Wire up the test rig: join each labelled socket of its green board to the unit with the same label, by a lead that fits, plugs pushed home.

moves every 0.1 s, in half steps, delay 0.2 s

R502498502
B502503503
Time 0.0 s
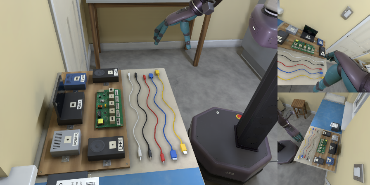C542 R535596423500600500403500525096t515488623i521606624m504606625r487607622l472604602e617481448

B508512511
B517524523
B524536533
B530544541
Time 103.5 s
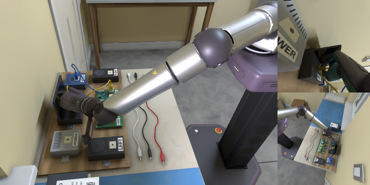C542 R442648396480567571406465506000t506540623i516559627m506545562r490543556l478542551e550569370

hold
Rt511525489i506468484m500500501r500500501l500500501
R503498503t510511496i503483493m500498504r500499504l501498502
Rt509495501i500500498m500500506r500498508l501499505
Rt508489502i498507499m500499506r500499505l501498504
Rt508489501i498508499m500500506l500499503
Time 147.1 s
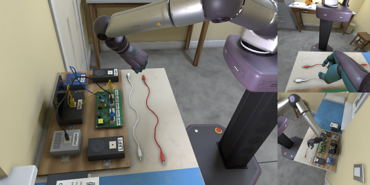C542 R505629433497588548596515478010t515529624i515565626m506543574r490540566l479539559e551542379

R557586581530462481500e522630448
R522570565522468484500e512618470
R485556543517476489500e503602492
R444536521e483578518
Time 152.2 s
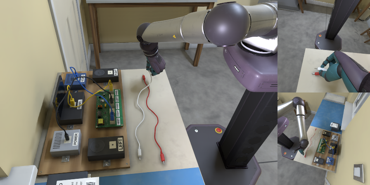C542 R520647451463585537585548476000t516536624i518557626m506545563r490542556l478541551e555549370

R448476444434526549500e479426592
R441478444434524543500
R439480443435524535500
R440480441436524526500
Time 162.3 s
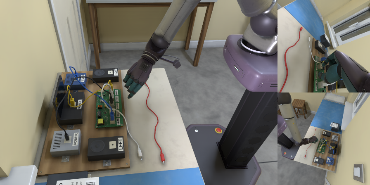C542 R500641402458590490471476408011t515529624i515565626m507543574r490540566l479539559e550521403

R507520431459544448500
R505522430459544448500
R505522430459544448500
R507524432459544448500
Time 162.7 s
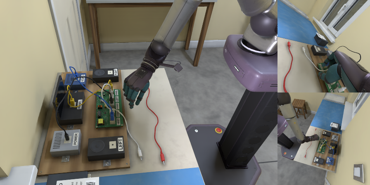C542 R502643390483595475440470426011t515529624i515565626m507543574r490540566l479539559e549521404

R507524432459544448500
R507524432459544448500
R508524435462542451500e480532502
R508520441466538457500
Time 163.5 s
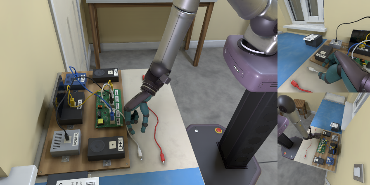C542 R505651366513575436404494474011t515529624i515565626m507543574r490540566l479539559e543530406

hold
R503498499498502499500
hold
hold
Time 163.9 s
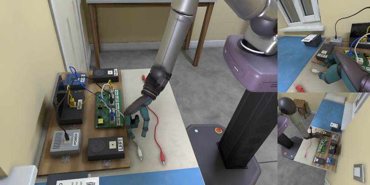C542 R506652363514571431402500480011t515529624i515565626m507543574r490540566l479539559e542531407

hold
R502504494502500501500
R503508484
R505514468506500500500
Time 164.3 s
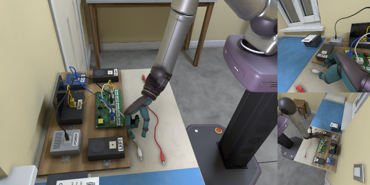C542 R506652363514571430402499480011t515529624i515565626m507543574r490540566l479539559e542532407

R508520454508500501500
R506526451510500501500
R507530456508500503500
R505528472506500502500
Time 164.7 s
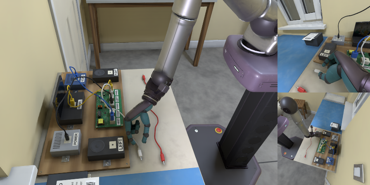C542 R506654357514573433402500480011t515529624i515565626m507543574r490540566l479539559e542533403

R505526487
R502518494
R501514498
hold
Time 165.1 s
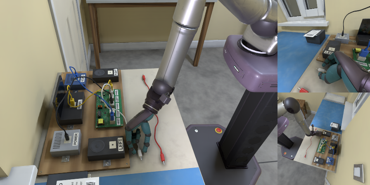C542 R507659352513575435402500480011t515529624i515565626m507543574r490540566l479539559e542536398

R501502503
hold
Rt499500500
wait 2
R503500503t499504500i500495500
R504498506
Rt499505500i500494500
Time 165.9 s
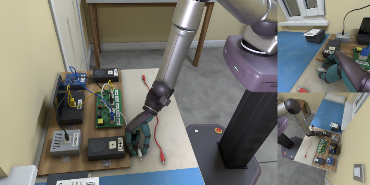C542 R507661352513575435402500480010t516529624i515565625m507543574r490540566l479539559e542538397

Rt499504500i501494500
Rt499504500i501494500
Rt499505500i501494500
Rt500506498i501493498
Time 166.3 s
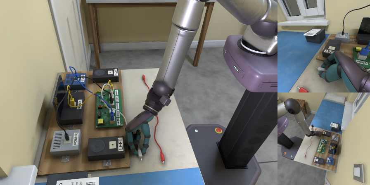C542 R507661352513575435402500480003t516533624i516559626m507543574r490540566l479539559e542538398

Rt501517494i503483493m500500498r500501498l500501498
R502492501501498503500t502523490i504477489m500500497r500500497l501500497
R500482500504496506500t501515495i503486494m500500497l501500497e512484489
R498464499507492511500t500510497i501490496m500500497r500500497l501500498e522468486
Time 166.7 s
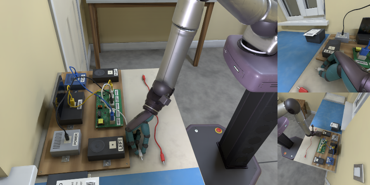C542 R507661353513575435402500480001t516534625i516556626m507543573r490540565l479539559e542538398

R496446501513486517500m500500497r500500497l500500498
R492432499518478527500t501510497m500500497l500500498
R490426499525472536500m500500497r500500497l500500498
R488434498529464544500
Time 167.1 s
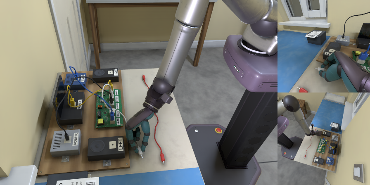C542 R507656352512578439403496476000t515535624i516557626m507543569r490540562l479539556e545533396

R486448497534460550500t502510497i502490496m500500497r500501497l500501498
R486462497537456553500
R488470498540454556500
R488474498539454558500m500501498r499501499l500501499e544490447
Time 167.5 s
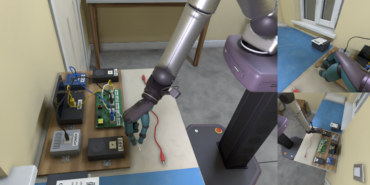C542 R504646353502589454412479457000t516535624i516557626m507544566r490540559l479540553e553524392

R487476500539454558500t501511496i501489496l500501499
R487476500539454558500t501509497i501490497r500501499
R487476500539454558500t501511496i502489496m500501499r500501499l500501499
R489478501539454558500i502489496
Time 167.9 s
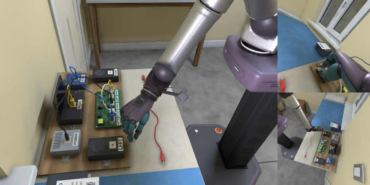C542 R501642353482594473437467430001t516535624i516557625m507544564r490541557l478541552e560522384

R489480502539454558500t501509497i502490497r500501499
R489480502539454558500
R486480504539454558500e533516454
R484486503538458555500
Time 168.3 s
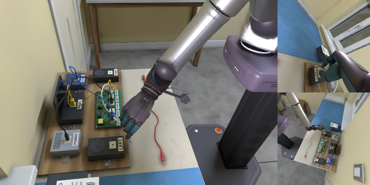C542 R498638353456589486469470410002t516535624i516557625m507545563r490542556l478542551e566522378

R478494503534462548500
R470506500527470539500
R466518501518478527500
R468526500511488517500
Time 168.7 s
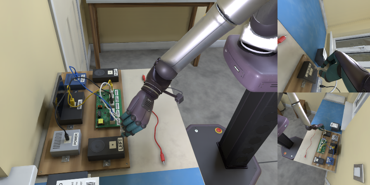C542 R494635353433573490501487401002t517535624i517557626m507545563r490543556l478542551e571525370

R475530500
R484528499501498503500
R494520500
R497512501
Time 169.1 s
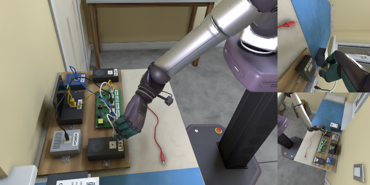C542 R488638353425565489511496401002t517535624i517557626m507545563r490543556l478542551e568532367

hold
hold
hold
hold
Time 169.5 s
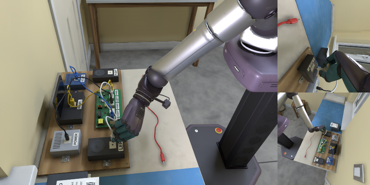C542 R487641353425565488512496401002t517535624i517557626m507545563r490543556l478542551e566534367

hold
R502502501501500504500
R503506499500500506500
R504510499500500506500
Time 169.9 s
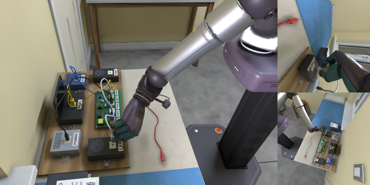C542 R487642353425565488512496401002t517535624i517557626m507545563r490543556l478542551e566534367

R504508501
R503506503
R499504502
R496502499
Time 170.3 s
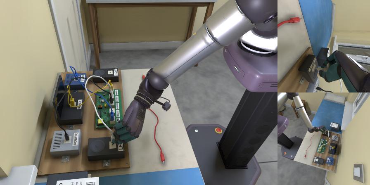C542 R487643353423563489512496401002t517535624i517557626m507545563r490543556l478542551e566536366

R496502499
R498502499
R502504501
R502504501
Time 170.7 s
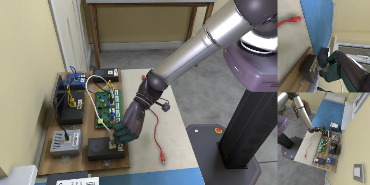C542 R486644352423563489512496401002t517535624i517557626m507545563r490543556l478542551e566537366

R503506503
R503506503
Rt502511496i501488495
Rt503514496i502485494
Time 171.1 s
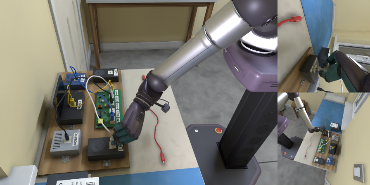C542 R486645352423563488512496401001t516535624i517557626m507545563r490543556l478542551e565538366

Rt503516495i502483493
Rt503518494i503482493
Rt504520492i504480491
R501502503t504525489i505475488
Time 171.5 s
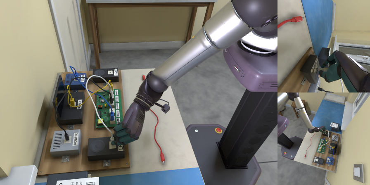C542 R486645352423563488512496401001t516535624i516556625m507545563r490543556l478542551e565538366

R501506503498500499500t504526489i505474487
R501510503i505473487
R502512505496500501500
R502514505494500500500
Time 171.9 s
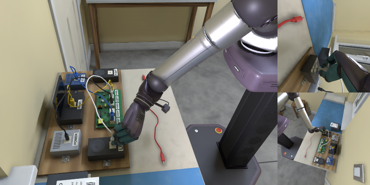C542 R486645352423563488512496401000t516536624i516556625m507545563r490543556l478542551e565538366

R502512505492500499500
R502512505
hold
hold
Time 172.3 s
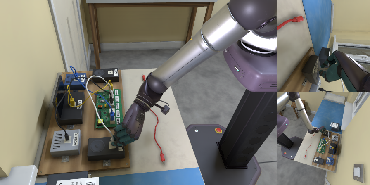C542 R486646352423562486512493401000t515536624i517557625m507545563r490543556l478542551e563540366

hold
R500512506499500497500
R500516506496500499500t507525489
R501520509494500498500
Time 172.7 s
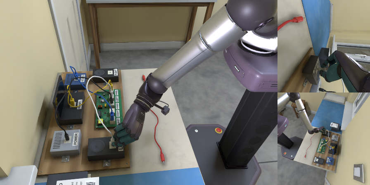C542 R486647352423562485512491401000t514536623i517557626m507545563r490543556l478542551e563541366

R502520507494500498500
R502520507
hold
hold
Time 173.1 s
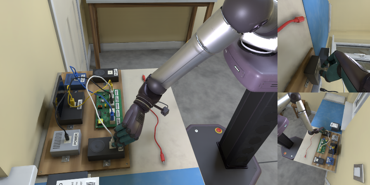C542 R486648353423562483512487402000t514537623i516557626m507545563r490543556l478542551e561542367

R501506503507500498500
R502500501513500500500
R501494498516500501500t508524490i505472486
R503490499515500501500
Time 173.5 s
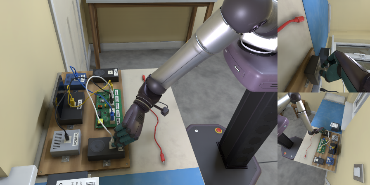C542 R486648353423562483512488401000t515537623i516557626m507545563r490543556l478542551e561543367

R503490499511500499500
Rt505522491i504476489
Rt504519493i503479491
Rt504522491i504477489
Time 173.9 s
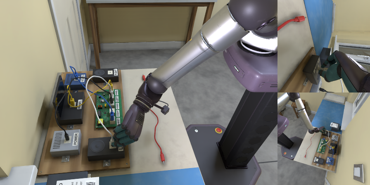C542 R486647352423563488512496401000t518536624i516556625m507545563r490543556l478542551e564540366

Rt503525490i503473487
Rt502526489i502472485
Rt502519493i503480491
R504496501t501506498i502494498
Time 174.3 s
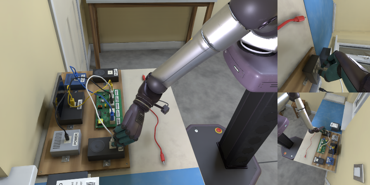C542 R486647352423563488512496401000t519535624i517556625m507545563r490543556l478542551e564539366

R504498501t501499500i502502500
Rt501497500i502504500
Rt501495500i501506500m500500501
Rt498494500i499507500m500499505r500497503l500500503
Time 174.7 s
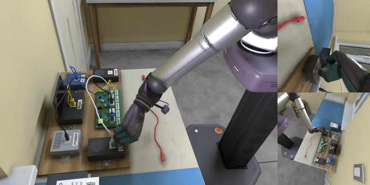C542 R486647352423563488512496401003t519534624i517558626m507545563r490543556l478542551e564539366

R501500503t497496500i498505500m500499506r500498506l501498505
Rt496499500m500500506r500499505l501497506
Rm499500506r500500503l500499503
Ri499500500m499499505r500500502l500500502
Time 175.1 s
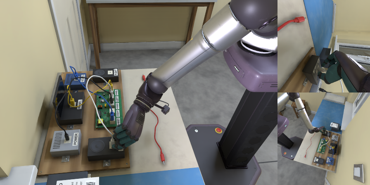C542 R486647352423563488512496401011t517528624i516565625m507544568r490540560l478541554e564539366

Rr500500502l500500502
Rr500500502
R499498502m500500501r500500502
Rr500500502l500500501
Rr500500502
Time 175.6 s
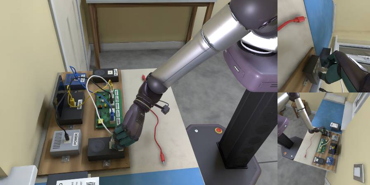C542 R486647352423563488512496401011t515529624i515565626m506543573r490540564l478540558e564539366

hold
Rl501499501
hold
R508494503
R516490503498502499500
R528484504494506494500e516480497
R540478506489512488500
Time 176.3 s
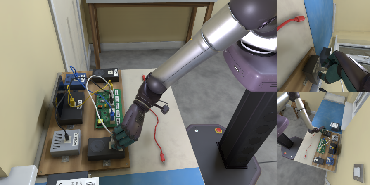C542 R486647352423563488512496401011t515529624i515565626m506543574r490540566l479539560e564539366

R549472506483518477500
R554468508475526468500
R554468510468532459500
R549470511463538453500
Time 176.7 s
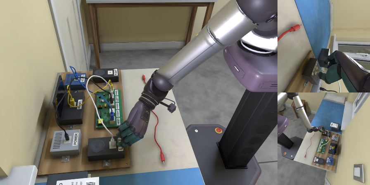C542 R492644353427567489506491401011t515529624i515565626m506543574r490540566l479539560e567535366

R545474511461540448500
R541478510459540448500
R540486512460542446500
R540496514460542446500e485476543
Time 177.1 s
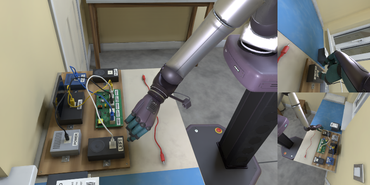C542 R501640354443582488481473406011t515529624i515565626m506543574r490540566l479539560e567525373

R538506513460542446500
R538516513459542448500
R536522512457542447500
R537526515457542447500
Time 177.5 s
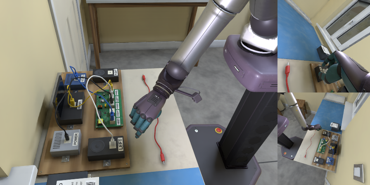C542 R508639356467592478450463422011t515529624i515565626m506543574r490540566l479539560e565519381

R537528515459542448500
R539530516460542446500
R540532514460542446500
R538532513459540448500
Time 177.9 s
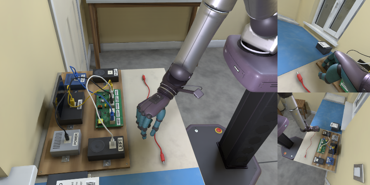C542 R515644357488591461422467447011t515529624i515565626m506543574r490540566l479539560e558521388

R535530514462538451500e455534537
R533526514464534456500
R528520510472528465500
R521514507481520474500
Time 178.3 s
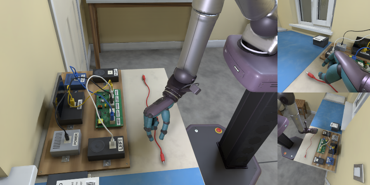C542 R522649358503581441405484473011t515529624i515565626m506543574r490540566l479539560e550526395

R511508504488512485500
R508504503
R505502504497502497500
hold
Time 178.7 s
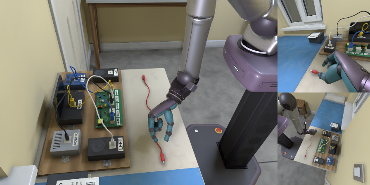C542 R525651359507571430401498488011t515529624i515565626m506543574r490540566l479539560e546530399

hold
hold
R502502494
R501506484
R502514469
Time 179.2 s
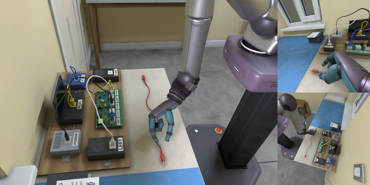C542 R526652359508570429401500489011t515529624i515565626m506543574r490540566l479539560e545531400

R504520457
R505526455
R506530460
R503530473
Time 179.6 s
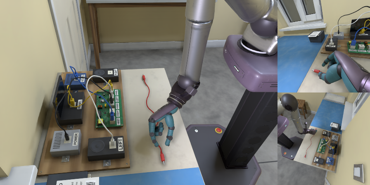C542 R526654355508570429401500489011t515529624i515565626m506543574r490540566l479539560e545533397

R503526484
R502520494
R502514501
hold
